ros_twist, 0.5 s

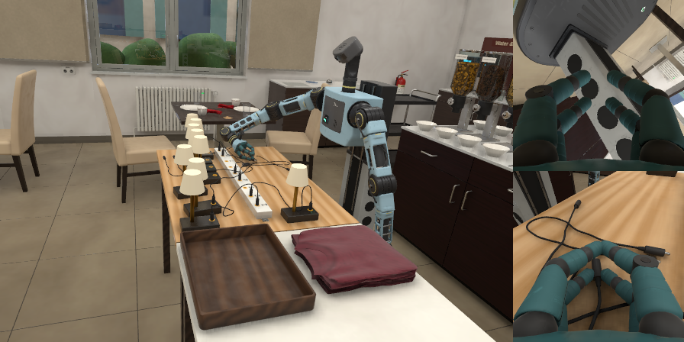R 421 -266 830, -46 82 -33, 87 49 0, 0, tips 19 -1 131, 19 8 133, -19 10 129, -19 -13 130. L -26 223 473, -10 -77 -63, 66 -53 53, 17, tips 19 17 131, 19 -17 131, -19 -16 131, -19 17 131. Base. Camera 966 1540 1465, -29 -89 -36, -96 28 7

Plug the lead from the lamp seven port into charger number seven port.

right_twist: {linear: {x: 0.000, y: 0.000, z: -0.004}, angular: {x: 0.00, y: 0.00, z: 0.00}}
right_gripper: {position: 0.013}
right_thumb: {thumb_x: 0.000, thumb_y: -0.079, thumb_z: 0.034}
right_index: {index_x: 0.000, index_y: 0.093, index_z: 0.056}
right_middle: {middle_x: 0.000, middle_y: 0.076, middle_z: 0.047}
right_ring: {ring_x: 0.000, ring_y: -0.077, ring_z: 0.046}
left_twist: {linear: {x: 0.000, y: 0.000, z: 0.000}, angular: {x: 0.00, y: 0.00, z: 0.00}}
left_gripper: {position: 0.018}
left_thumb: {thumb_x: 0.000, thumb_y: 0.000, thumb_z: 0.000}
left_index: {index_x: 0.000, index_y: 0.000, index_z: 0.000}
left_middle: {middle_x: 0.000, middle_y: 0.000, middle_z: 0.000}
left_ring: {ring_x: 0.000, ring_y: 0.000, ring_z: 0.000}
cmd_vel: {linear: {x: 0.000, y: 0.000}, angular: {z: 0.000}}
